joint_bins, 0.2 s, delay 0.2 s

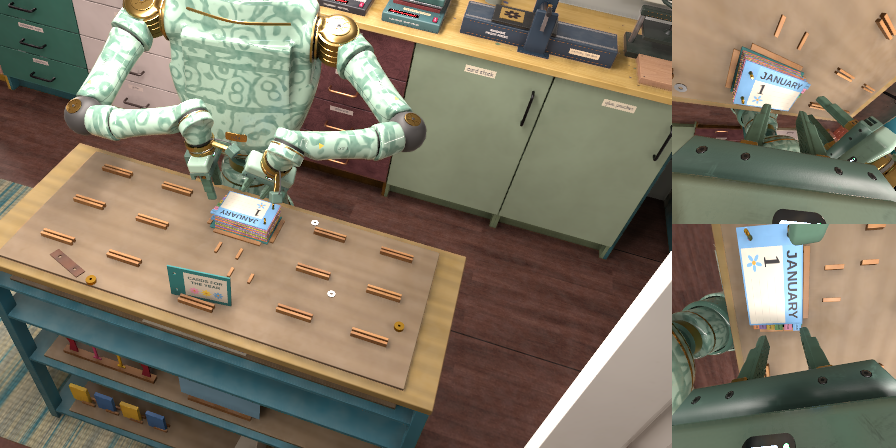R joints 66 19 -73 115 107 -118 38, 358 -2 122, -1 18 -98, 100 1 -1, 44. L joints 77 44 -76 111 129 -95 95, 392 108 168, -22 -41 -89, 10 -91 39, 36. Torso joints 358. Base. Camera 1431 346 1166, -70 -2 -72, -13 99 10

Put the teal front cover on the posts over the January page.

99 145 178 111 148 164 55 92 145 102 112 93 115 130 185 84 128 128 128 128
